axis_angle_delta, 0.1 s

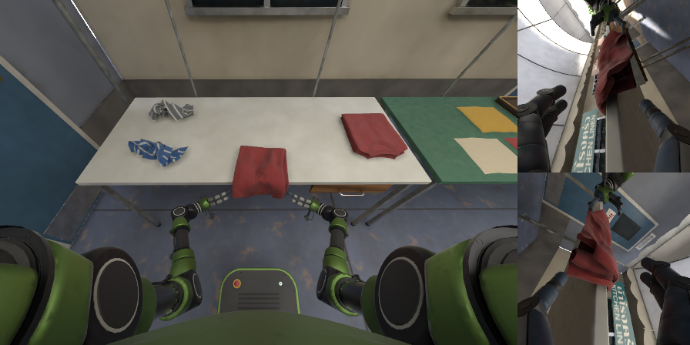R 507 -169 733, 33 91 24, -62 2 78, 105, tips 0 -61 145, 12 60 147, -12 60 147. L 511 158 750, 34 -91 25, 62 2 -78, 105, tips 0 61 146, 12 -60 146, -12 -60 147. Base. Head 0 55. Camera 105 0 1518, 57 0 -82, 0 -100 0

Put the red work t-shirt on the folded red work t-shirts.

right position: 0.4 0.0 -1.1; rotation: -0.23 -0.82 0.53 6.6; gripper: 10.5; thumb: 0.0 0.0 0.0; index: 0.0 0.0 0.0; middle: 0.0 0.0 0.0
left position: 0.5 0.0 -0.8; rotation: 0.30 -0.80 -0.52 6.8; gripper: 10.5; thumb: 0.0 0.0 0.0; index: 0.0 0.0 0.0; middle: 0.0 0.0 0.0
head: 0.0 -0.2
